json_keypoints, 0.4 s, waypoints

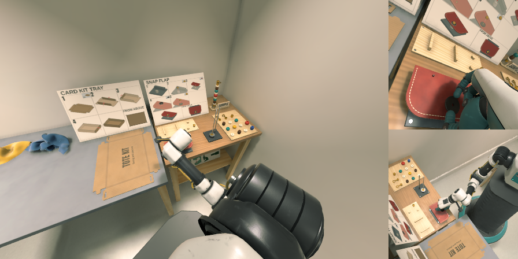R 423 -358 840, 2 -2 -100, 71 -70 3, 14, tips 17 26 107, 17 66 108, 7 44 64, -10 42 58, -22 41 52. Base. Head -47 43. Camera 70 -64 1434, 46 -53 -71, -73 -68 3
{"arm": {"points": [420.3, -355.6, 960.0, 410.9, -346.2, 839.5, 435.4, -370.4, 840.6], "thumb": [17.4, 25.7, 107.1], "index": [17.5, 66.0, 108.2], "middle": [6.7, 44.4, 64.2], "ring": [-9.6, 41.6, 57.5], "little": [-21.7, 41.0, 51.9]}, "base": [0.0, 0.0, 0.000], "head": [-0.822, 0.752]}

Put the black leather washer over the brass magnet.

{"arm": {"points": [420.2, -354.4, 951.7, 415.9, -350.2, 831.4, 430.2, -364.2, 832.1], "thumb": [17.7, 28.2, 105.2], "index": [18.3, 60.6, 106.0], "middle": [6.7, 44.5, 64.2], "ring": [-9.7, 41.7, 57.4], "little": [-21.1, 40.2, 52.5]}}
